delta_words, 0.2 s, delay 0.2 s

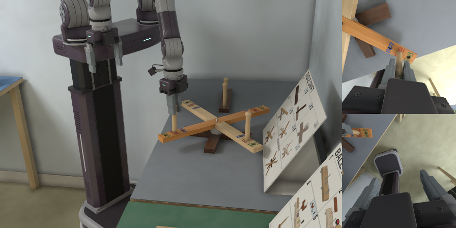R -235 402 1306, 0 100 0, -76 0 -65, 94. L -9 578 1314, 0 100 0, -69 0 -72, 20. Base. Camera 739, -2 41 91, 100 4 0

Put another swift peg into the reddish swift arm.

R right 0 tipaway 0 L left 1 down 10 tipaway 0 close 2 B500500500
